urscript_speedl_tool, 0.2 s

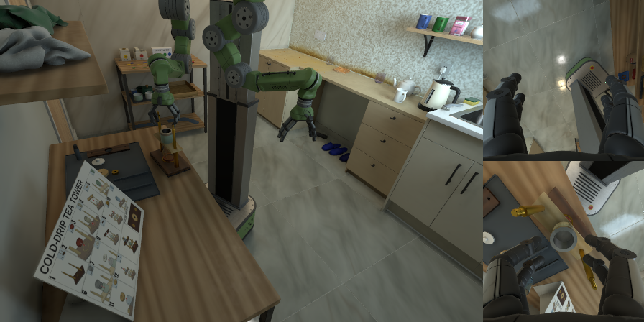R -314 563 1092, 0 100 -1, 100 0 -3, 66, tips 19 -41 146, 18 41 147, -18 41 147, -18 -41 146. L 281 555 1009, 0 100 0, -99 0 -16, 126, tips 18 74 147, 18 -74 147, -18 -74 147, -18 74 147. Base. Camera 791, 4 57 82, 100 -7 0

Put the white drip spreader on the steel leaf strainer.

speedl(in_tool([-0.005, -0.005, -0.137, -0.01, 0.03, 0.00]), a=5) # right
rq_move(121) # right
set_thumb([0.000, 0.000, 0.000]) # right
set_index([0.000, 0.000, 0.000]) # right
set_middle([0.000, 0.000, 0.000]) # right
set_ring([0.000, 0.000, 0.000]) # right
speedl(in_tool([0.000, 0.000, 0.000, 0.00, 0.00, 0.00]), a=5) # left
rq_move(0) # left
set_thumb([0.000, 0.000, 0.000]) # left
set_index([0.000, 0.000, 0.000]) # left
set_middle([0.000, 0.000, 0.000]) # left
set_ring([0.000, 0.000, 0.000]) # left
set_base([0.000, 0.000, 0.00])
